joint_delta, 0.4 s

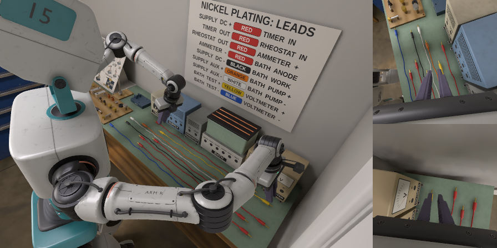R joints 101 40 -108 63 -93 76 -84, 644 -381 86, 24 -19 -95, -93 -33 -17, 17. L joints 120 18 -121 92 -66 90 -20, 446 167 116, -9 33 -94, 99 15 -5, 17. Torso joints 338. Base. Camera 99 -598 778, 42 66 -63, 87 -49 7

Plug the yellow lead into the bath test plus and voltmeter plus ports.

R488484501474501491492500 L463503457454482484575500
